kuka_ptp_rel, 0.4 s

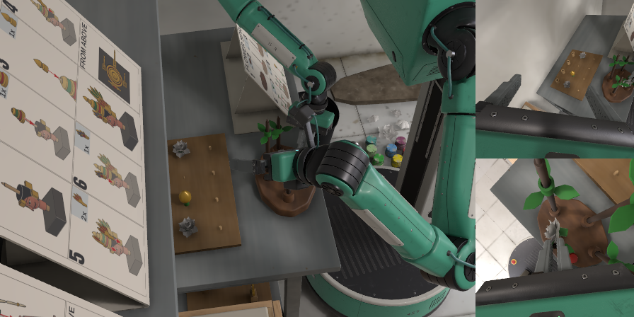R joints 77 12 -124 124 33 -65 -95, 340 43 159, 26 28 -92, 74 -67 0, 9. L joints 26 45 10 121 -91 89 -49, 533 309 522, 47 -69 -55, -87 -25 -43, 110. Torso joints 785. Camera 728 1007 1467, -13 -60 -79, -96 27 -5

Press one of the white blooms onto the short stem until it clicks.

R: PTP_REL {A1 0.02, A2 -0.16, A3 0.07, A4 -0.04, A5 0.13, A6 -0.21, A7 0.08}
R: GRIP(0.0)
L: PTP_REL {A1 -0.03, A2 -0.03, A3 -0.02, A4 -0.03, A5 -0.04, A6 -0.01, A7 -0.05}
